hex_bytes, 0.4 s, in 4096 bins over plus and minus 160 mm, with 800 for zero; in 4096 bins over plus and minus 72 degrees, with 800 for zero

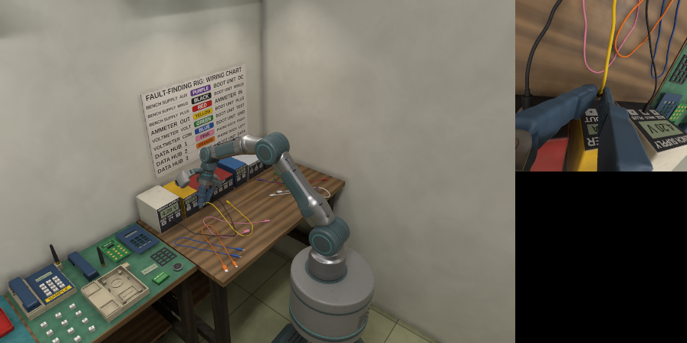R -284 1013 1412, -22 94 -24, -63 -33 -70, 9. Base. Camera 1087, -1 51 86, 100 1 0

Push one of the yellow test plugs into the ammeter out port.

9F640F47A7DB76E99CF1B800800800
